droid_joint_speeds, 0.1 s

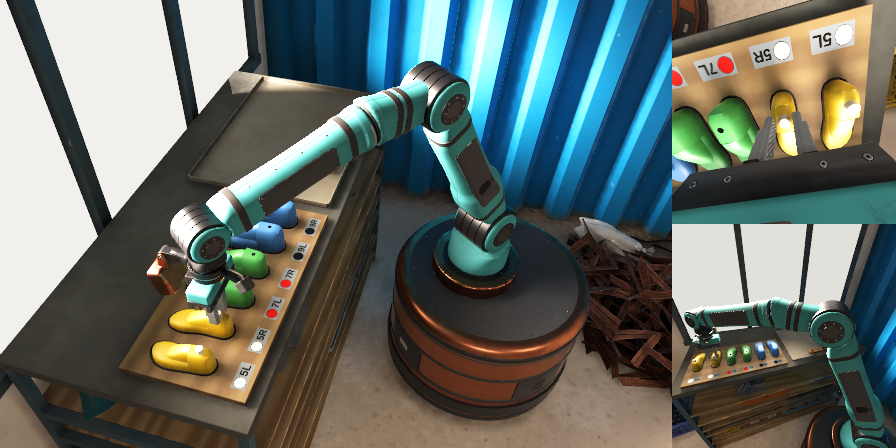R joints -57 25 78 0 77 52, 523 700 77, 0 0 -100, -7 100 0, 24. Camera 61 1299 1025, 24 -68 -70, -94 -34 1

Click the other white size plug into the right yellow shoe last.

[0.05, -0.15, 0.01, 0.00, 0.15, -0.05, 0.78]
